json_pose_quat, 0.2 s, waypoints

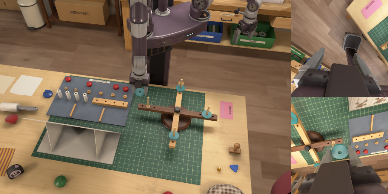R 344 -328 241, -1 -1 -100, -58 -82 1, 53. L 286 345 313, 0 0 -100, 0 -100 0, 94. Base. Camera 1168 -665 1311, -57 25 -78, 42 91 -1
{"right": {"position": [0.344, -0.328, 0.241], "rotation": [0.006, 0.953, -0.303, -0.003], "gripper": 0.053}, "left": {"position": [0.286, 0.345, 0.313], "rotation": [0.001, -1.000, 0.000, 0.001], "gripper": 0.094}, "base": [0.000, 0.000, 0.000]}

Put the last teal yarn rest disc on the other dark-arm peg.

{"right": {"position": [0.358, -0.298, 0.242], "rotation": [0.000, 0.953, -0.303, -0.004], "gripper": 0.047}, "left": {"position": [0.285, 0.345, 0.313], "rotation": [0.000, -1.000, 0.000, 0.001]}}
